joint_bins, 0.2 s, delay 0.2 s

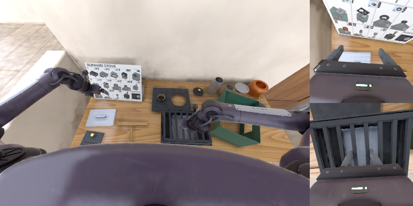R joints 65 58 -102 129 -61 -45 -29, 337 -180 148, 28 1 -96, 0 -100 -1, 50. L joints 38 70 -50 91 -59 -20 98, 528 418 181, 35 0 -94, 2 -100 0, 110. Torso joints 741. Base. Camera 123 4 775, 50 2 -87, 4 -100 0

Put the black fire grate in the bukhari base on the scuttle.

125 129 126 127 137 122 121 89 128 128 128 128 128 128 128 255 128 128 128 128
